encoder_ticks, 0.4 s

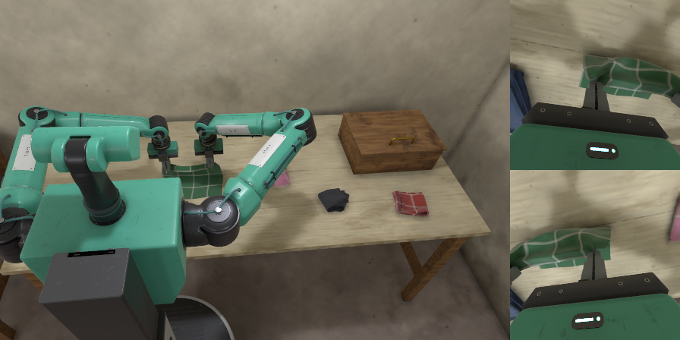R joints 101 43 -117 107 -88 70 -119, 560 -221 118, 0 0 -100, 0 -100 0, 2. L joints 94 10 -107 91 -86 73 -100, 555 -45 117, 0 -1 -100, 1 -100 1, 2. Torso joints 629. Base. Camera -442 -264 1169, 67 -10 -74, -11 -99 3
3198,2542,719,3261,1049,2840,694,2,3114,2167,834,3083,1065,2883,909,2,629,0,0,2048

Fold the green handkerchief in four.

3176,2553,704,3291,1008,2816,740,0,3094,2164,819,3097,1042,2865,923,5,629,0,0,2048
